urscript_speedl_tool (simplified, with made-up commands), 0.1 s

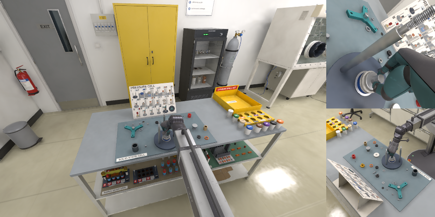R 25 671 655, 14 99 9, -58 1 81, 0, tips 16 34 122, 16 63 122, 7 33 70, -8 29 64, -17 31 56. Base. Camera 757, 0 57 82, 100 0 0

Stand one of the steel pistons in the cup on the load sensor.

speedl(in_tool([0.000, 0.000, 0.000, 0.00, 0.00, 0.00]), a=5)
rq_move(254)
set_thumb([-0.010, -0.070, 0.020])
set_index([-0.010, 0.080, 0.010])
set_middle([0.000, 0.000, 0.000])
set_ring([0.000, 0.000, 0.000])
set_little([0.000, 0.000, 0.000])
set_base([0.000, 0.000, 0.00])
